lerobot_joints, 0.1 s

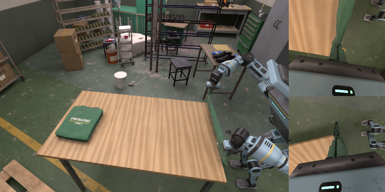R joints -19 137 40 94 118 -69 -54, 546 -325 108, 0 1 -100, -100 4 0, 4. L joints 127 49 -91 90 -86 94 -51, 564 306 105, -1 0 -100, -100 3 1, 4. Torso joints 340. Base. Camera 1058 877 1045, 8 -76 -65, -99 -11 1
{"right_j1.pos": -19.5, "right_j2.pos": 136.8, "right_j3.pos": 39.6, "right_j4.pos": 94.5, "right_j5.pos": 118.0, "right_j6.pos": -68.7, "right_j7.pos": -54.2, "right_grip.pos": 3, "left_j1.pos": 127.2, "left_j2.pos": 49.1, "left_j3.pos": -91.0, "left_j4.pos": 90.1, "left_j5.pos": -86.2, "left_j6.pos": 93.6, "left_j7.pos": -50.8, "left_grip.pos": 3, "t1.pos": 339.6, "forward.pos": 0.0, "left.pos": 0.0, "turn_left.pos": 0.0}

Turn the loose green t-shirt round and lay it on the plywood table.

{"right_j1.pos": -24.9, "right_j2.pos": 138.3, "right_j3.pos": 43.8, "right_j4.pos": 88.0, "right_j5.pos": 116.9, "right_j6.pos": -70.2, "right_j7.pos": -56.2, "right_grip.pos": 2, "left_j1.pos": 126.2, "left_j2.pos": 45.5, "left_j3.pos": -91.2, "left_j4.pos": 83.3, "left_j5.pos": -87.1, "left_j6.pos": 92.7, "left_j7.pos": -54.0, "left_grip.pos": 2, "t1.pos": 339.5, "forward.pos": 0.0, "left.pos": -0.2, "turn_left.pos": 0.0}
